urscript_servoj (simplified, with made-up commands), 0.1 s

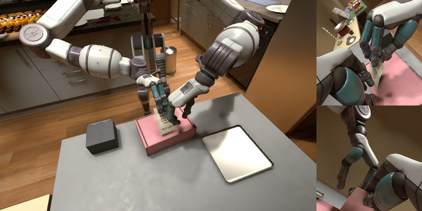R joints 86 40 -102 115 144 67 -73, 725 1 171, 75 21 -62, 60 16 78, 0, tips 22 47 154, 29 64 155, 6 64 154. L joints 80 36 -62 88 82 -64 -34, 767 65 152, 5 1 -100, -27 96 0, 17, tips 22 -38 153, 30 -76 154, 6 -76 154. Torso joints 498. Base. Camera 1130 -43 610, -69 5 -72, 13 99 -6
right: servoj([1.4995, 0.7037, -1.7853, 2.0139, 2.5203, 1.1655, -1.2718])
right: rq_move(255)
right: set_thumb([0.022, 0.047, 0.154])
right: set_index([0.029, 0.064, 0.155])
right: set_middle([0.006, 0.064, 0.154])
left: servoj([1.3879, 0.6242, -1.0738, 1.5428, 1.4278, -1.1238, -0.5867])
left: rq_move(219)
left: set_thumb([0.022, -0.038, 0.153])
left: set_index([0.030, -0.076, 0.154])
left: set_middle([0.006, -0.076, 0.154])
set_torso([0.498])
set_base([0.000, 0.000, 0.0000])

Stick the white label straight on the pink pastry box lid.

right: servoj([1.4725, 0.7015, -1.8073, 2.0013, 2.4721, 1.1774, -1.2437])
right: set_thumb([0.022, 0.052, 0.152])
right: set_index([0.029, 0.061, 0.154])
right: set_middle([0.006, 0.062, 0.153])
left: servoj([1.4031, 0.5732, -1.1089, 1.5027, 1.4050, -1.0938, -0.5727])
left: rq_move(224)
left: set_thumb([0.022, -0.040, 0.153])
left: set_middle([0.006, -0.075, 0.154])
